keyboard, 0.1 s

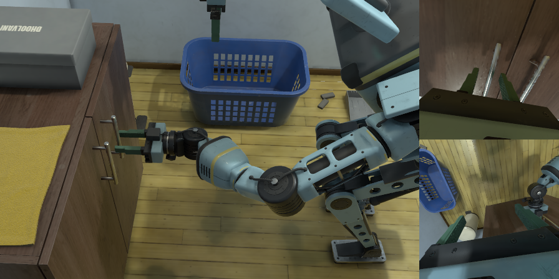R 24 736 1073, 0 100 0, -5 0 -100, 110. L -240 975 855, -100 2 5, -5 1 -100, 46. Camera 1628, 1 75 66, 100 -1 0

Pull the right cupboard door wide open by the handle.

L> a4
